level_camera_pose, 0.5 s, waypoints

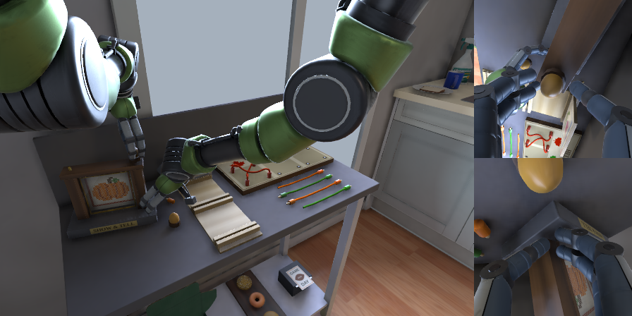R -232 472 592, -62 78 8, -34 -18 -92, 6, tips 0 -12 145, 12 11 146, -12 11 146. L -265 321 623, 10 99 -13, -59 16 79, 39, tips 0 29 145, 12 -27 147, -12 -27 146. Base. Camera 518, 0 48 88, 100 -1 0
R442618398438578508466482408006t500500500i500500500m500500500 L434580406510599487441516579039t500500500i500500500m500500500 B500500500

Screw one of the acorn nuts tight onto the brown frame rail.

R443620398439579508465483408010i500507504 L433581405515599505407516467039i500499500
